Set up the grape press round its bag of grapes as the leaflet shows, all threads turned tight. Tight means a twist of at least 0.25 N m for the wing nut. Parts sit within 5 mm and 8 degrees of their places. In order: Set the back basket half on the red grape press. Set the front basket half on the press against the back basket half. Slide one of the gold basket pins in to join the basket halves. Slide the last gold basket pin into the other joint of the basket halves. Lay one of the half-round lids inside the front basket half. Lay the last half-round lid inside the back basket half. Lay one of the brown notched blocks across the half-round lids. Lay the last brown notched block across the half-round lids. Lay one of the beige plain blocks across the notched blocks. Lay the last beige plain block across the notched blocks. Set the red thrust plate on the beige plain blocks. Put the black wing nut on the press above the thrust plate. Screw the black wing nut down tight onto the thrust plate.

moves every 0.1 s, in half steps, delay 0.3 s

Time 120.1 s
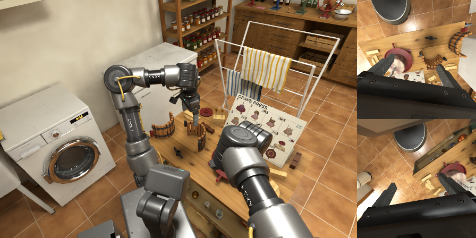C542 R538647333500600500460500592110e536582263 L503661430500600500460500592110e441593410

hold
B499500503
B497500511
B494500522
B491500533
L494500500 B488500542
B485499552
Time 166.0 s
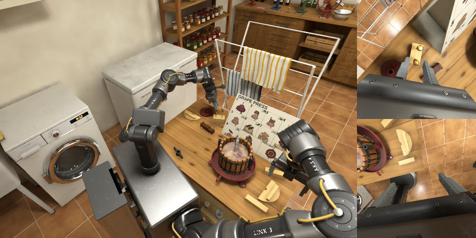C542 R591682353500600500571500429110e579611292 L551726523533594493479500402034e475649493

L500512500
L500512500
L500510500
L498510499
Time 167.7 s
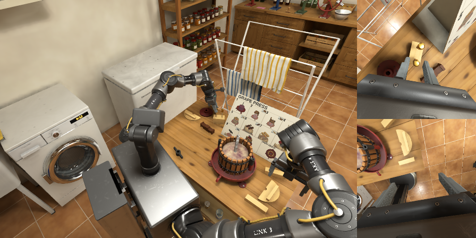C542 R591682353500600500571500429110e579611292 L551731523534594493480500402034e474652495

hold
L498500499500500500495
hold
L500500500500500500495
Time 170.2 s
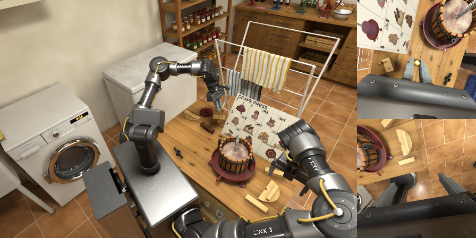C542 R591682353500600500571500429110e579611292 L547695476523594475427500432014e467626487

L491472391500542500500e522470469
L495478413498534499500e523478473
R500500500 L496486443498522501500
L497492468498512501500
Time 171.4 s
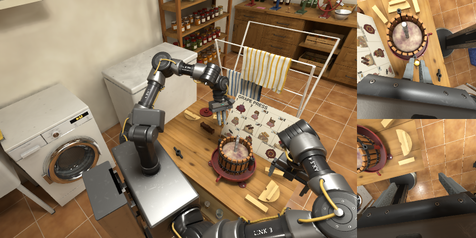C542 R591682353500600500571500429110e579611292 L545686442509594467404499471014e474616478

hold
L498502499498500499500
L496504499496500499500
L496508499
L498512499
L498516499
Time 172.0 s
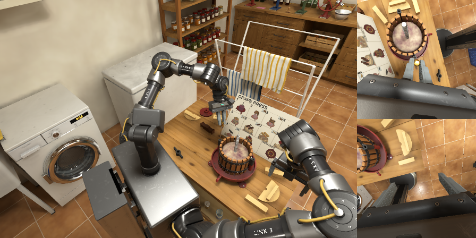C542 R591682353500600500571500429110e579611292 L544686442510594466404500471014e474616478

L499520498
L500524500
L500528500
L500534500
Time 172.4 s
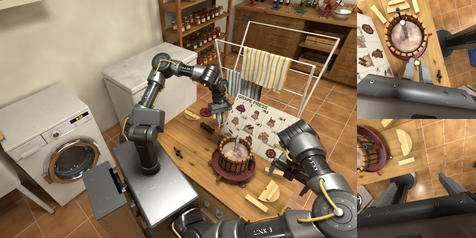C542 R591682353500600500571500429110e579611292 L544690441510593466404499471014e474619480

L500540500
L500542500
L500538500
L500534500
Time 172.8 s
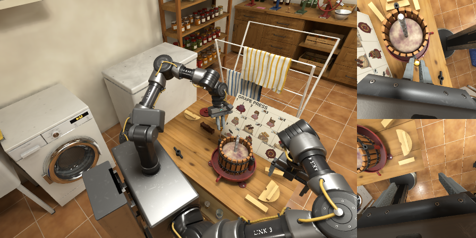C542 R591682353500600500571500429110e579611292 L544696441510593466404499471014e475622481

L498532499
L500536500
L500540500
L500538500
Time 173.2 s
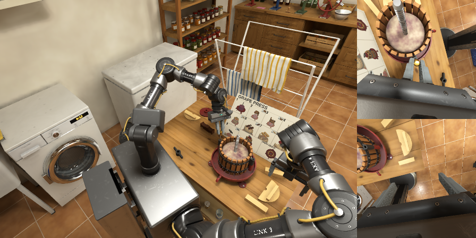C542 R591682353500600500571500429110e579611292 L544704442510593466404499471014e476627484

L500530500
L500522500
L498516501
hold
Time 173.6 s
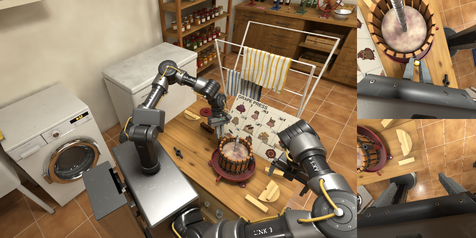C542 R591682353500600500571500429110e579611292 L544712442510593466404499471014e478632486

L498504501
hold
hold
L500500500500500500500
hold
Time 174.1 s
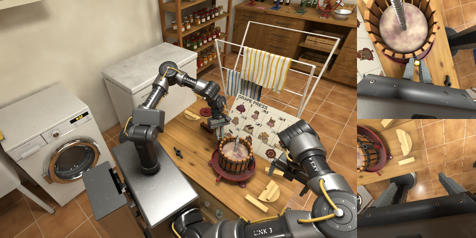C542 R591682353500600500571500429110e579611292 L544714441510593465404500471014e479633486

hold
hold
L500500500500500500520
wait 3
L500494500
L500482500
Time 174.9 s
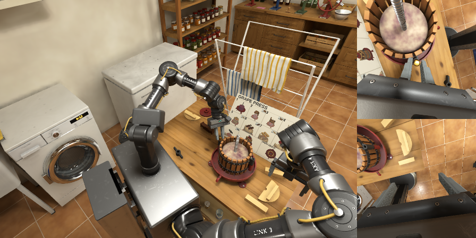C542 R591682353500600500571500429110e579611292 L544714442510593465404500471034e479633486

L500474506499498502500
L503474524499490502500
L511484547502482501500
L517496576502470501500
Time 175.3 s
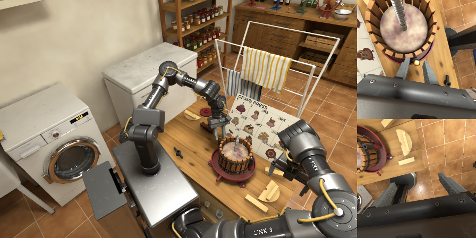C542 R591682353500600500571500429110e579611292 L544713442510593465404500471034e478632486

L522504601500460500500
L525512618500454500500
L527516625502452501500
L528518628502450501500
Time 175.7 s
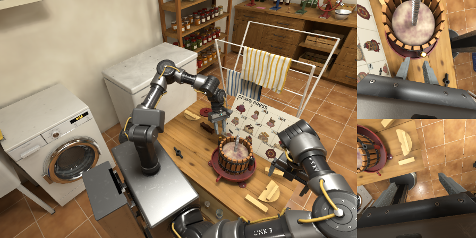C542 R591682353500600500571500429110e579611292 L547709454515594468410499455034e474632488

L528516628502450499500
L527518627504450501500
L527520627504450501500
L527524625502450501500
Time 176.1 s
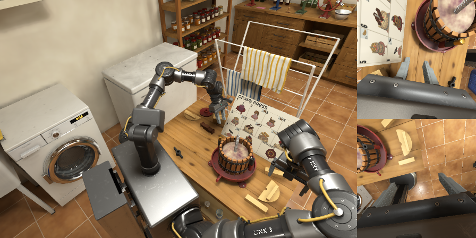C542 R591682353500600500571500429110e579611292 L552712477524594474428499430034e473636490

L524528620502454501500
L521534602502460501500
L517536576502470499500
L510534545502482499500
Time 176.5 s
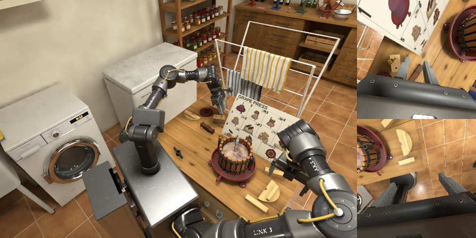C542 R591682353500600500571500429110e579611292 L557716503530594484457499410034e477642490

L504528522502490499500
L502516507
L501508502
hold
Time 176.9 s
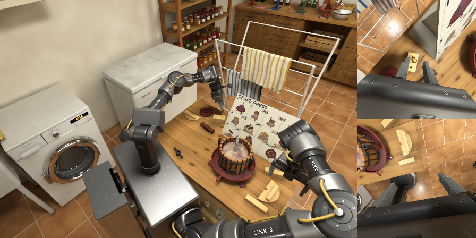C542 R591682353500600500571500429110e579611292 L560723520533594492479499402034e485650488

hold
hold
hold
L500500500
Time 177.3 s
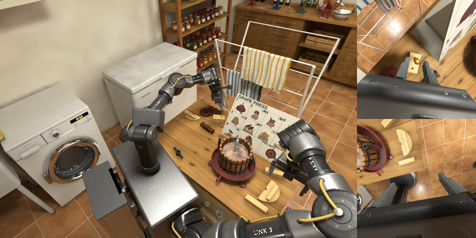C542 R591682353500600500571500429110e579611292 L561725521533594493480500402034e486651488

L501506498
L499510498
L499510498500498500500
L498510499
L499510498
L501510498
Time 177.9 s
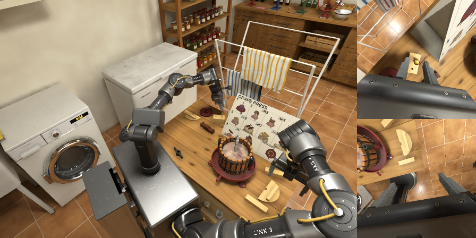C542 R591682353500600500571500429110e579611292 L561727521533594493480500402034e486652489

L500510500
L500512500
L500510500
L500508500
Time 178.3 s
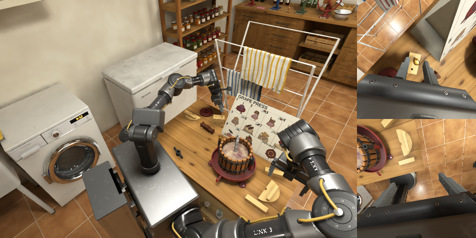C542 R591682353500600500571500429110e579611292 L561729521533594494481500402034e485653489

hold
L498502499
hold
hold
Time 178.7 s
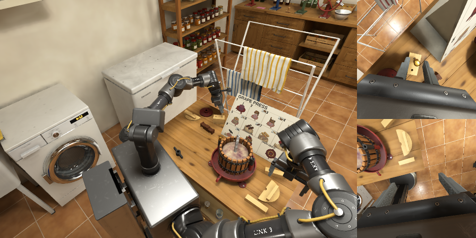C542 R591682353500600500571500429110e579611292 L561731521533594494481500402034e485654489

L500500500500500500495
hold
hold
L500498500500500500495
hold
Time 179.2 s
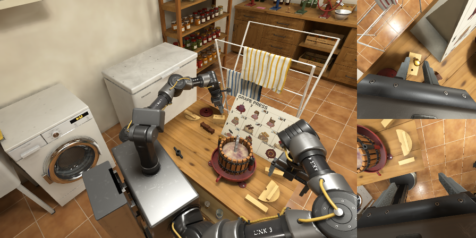C542 R591682353500600500571500429110e579611292 L560731521533594494481500402034e485654490

L500500500500500500495
hold
L500500500500500500495
hold
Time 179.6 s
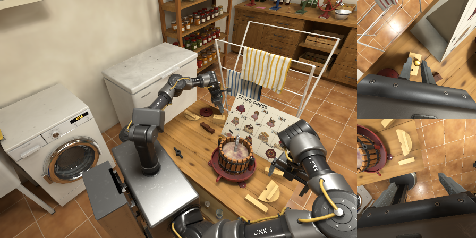C542 R591682353500600500571500429110e579611292 L561731521533594494481500402024e485654489

L500498500500500500495
hold
hold
L500496500
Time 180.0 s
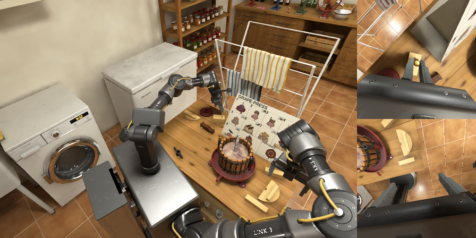C542 R591682353500600500571500429110e579611292 L561731521533594493481500402015e485655489

L498482499
L499464498
L501444498
L501430496
L502424488500502500500
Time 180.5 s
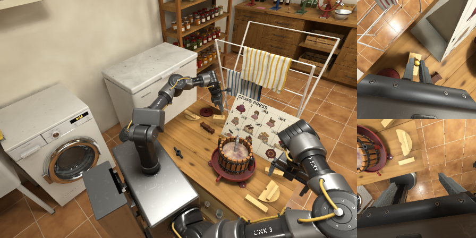C542 R591682353500600500571500429110e579611292 L561730521533594493481500402014e485654489

L504426472500504500500
L510430440500508500500
L516432411500514500500
L518440393500516500500
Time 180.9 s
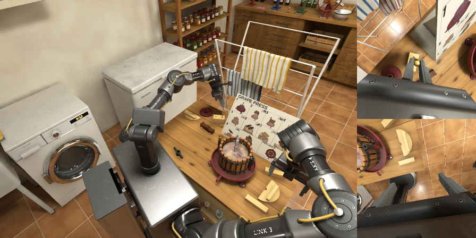C542 R591682353500600500571500429110e579611292 L561714519533594493480500402014e485643487

L521448383500518500500
L520456379499518502500
L522460377498518501500e508462473
L522460377498518499500
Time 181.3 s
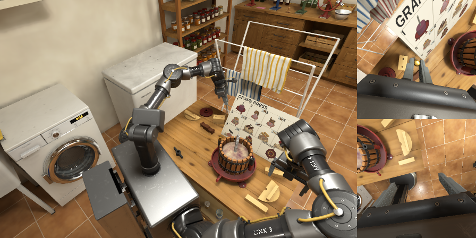C542 R591682353500600500571500429110e579611292 L564702503533594491473501404014e482635485

L520462377500518500500
L520462377500518500500
L523460375498518499500
L523460375498518499500
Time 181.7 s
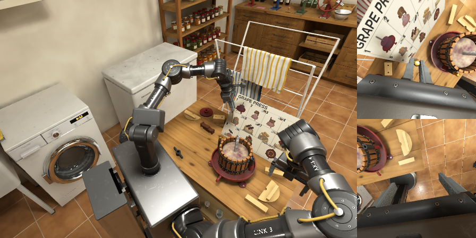C542 R591682353500600500571500429110e579611292 L569692474531594487459501409014e485626478

L520462379500518500500
L520462379500518500500
L521464375500518500500
L522472373498518499500
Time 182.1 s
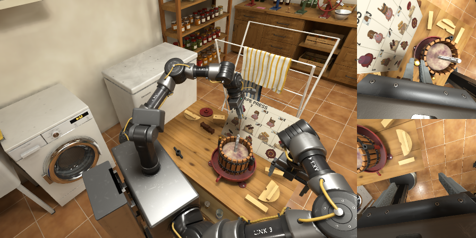C542 R591682353500600500571500429110e579611292 L573685451529594483449500414014e490622471

L522486379498518499500
L519512395500516500500
L514534419500510500500
L508542452498506499500
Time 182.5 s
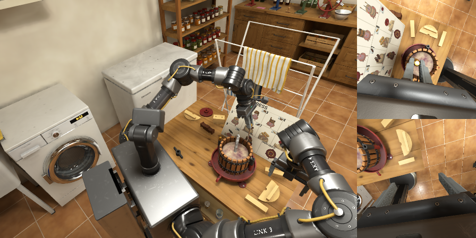C542 R591682353500600500571500429110e579611292 L578678422527594479437500423014e500617454

L503534484
L500520500
L498510499
hold
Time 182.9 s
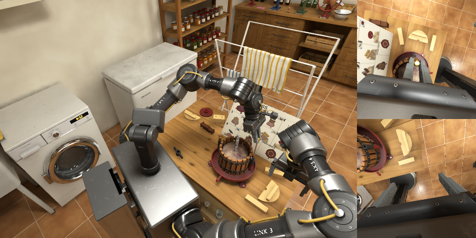C542 R591682352500600500571500429110e579611292 L581683408525594477432500427014e505619449

hold
hold
hold
hold
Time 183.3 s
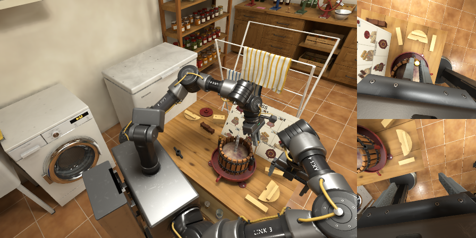C542 R591682353500600500571500429110e579611292 L580686407525594476432500427014e506621451

hold
hold
L502500501501500502500
L501502502
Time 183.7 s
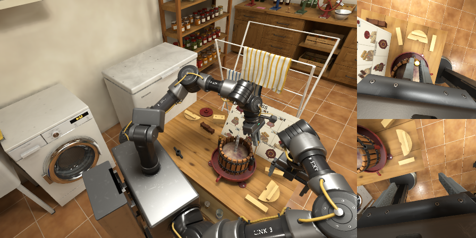C542 R591682353500600500571500429110e579611292 L581686407525594477432500427014e506621451

L502502501501500504500
L501502502
L502506501499500502500
L499512502
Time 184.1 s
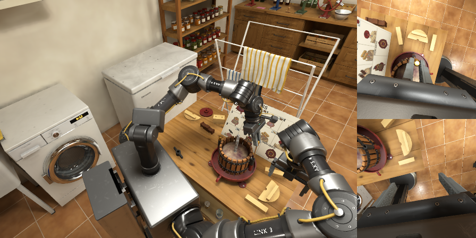C542 R591682353500600500571500429110e579611292 L581687407524594477431500427014e506621449

L499516502
L500516500
L500520500
L498526499
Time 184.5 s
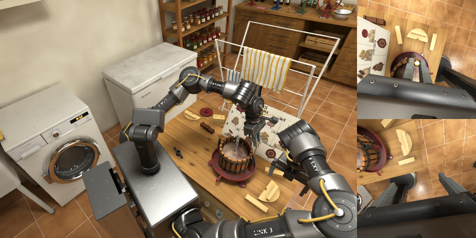C542 R591682353500600500571500429110e579611292 L581689408522595477431498427014e507622449

L500534500
L500540500
L500542500
L498538499
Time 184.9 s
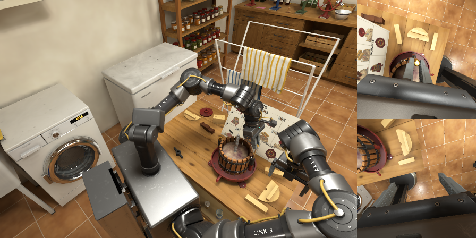C542 R591682353500600500571500429110e579611292 L581694408522595477431498427014e509626451

L500534500
L498534499
L500538500
L499540502
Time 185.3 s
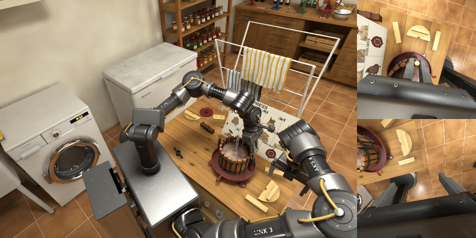C542 R591682353500600500571500429110e579611292 L581702408522595477431498427014e510630452

L499536502
L498530499
L498522499
L498516499
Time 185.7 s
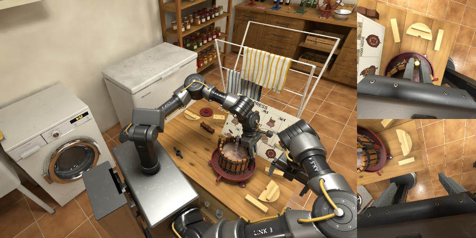C542 R591682353500600500571500429110e579611292 L581710408522595477431498427014e512634454

hold
hold
L500500500500500500500
hold
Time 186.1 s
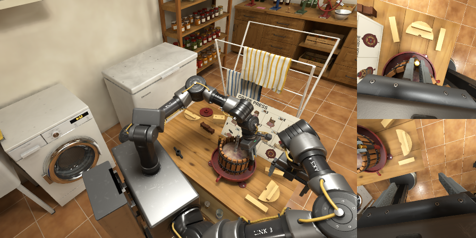C542 R591682353500600500571500429110e579611292 L581714407523595477431498427014e512638455

hold
hold
L500500500500500500520
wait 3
L500498500
L498488501
L498472501
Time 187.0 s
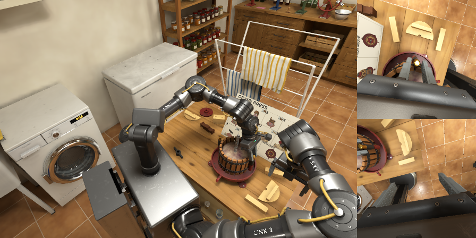C542 R591682353500600500571500429110e579611292 L581714408523595477431498427034e512638455

L498442506501498502500
L497416511501494502500
L491408531501482502500
L483416557503468503500
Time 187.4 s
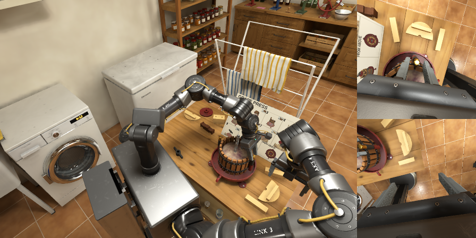C542 R591682353500600500571500429110e579611292 L581712408523595477431499427034e512636455

L473450590504450507500
L465488611505438510500
L461520622505432512500e464494543
L461536624505430512500e465498542
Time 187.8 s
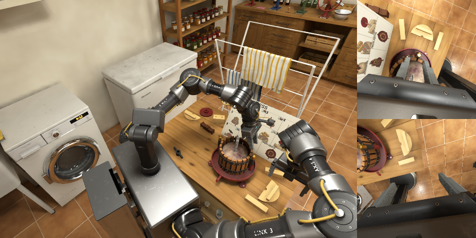C542 R591682352500600500571500429110e579611292 L579694414524595481441498419034e506625455

L460542620503432511500e470500537
L459544617503432511500e473506534
L457542616500432513500e477516535
L454544618498430512500e479522535
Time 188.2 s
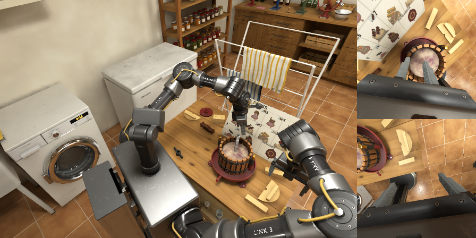C542 R591682353500600500571500429110e579611292 L572696439522597495486498401034e498624464

L453544615497430511500e477518535
L448544612497430510500e476522537
L441542607495430509500e473530542
L435544604493430508500
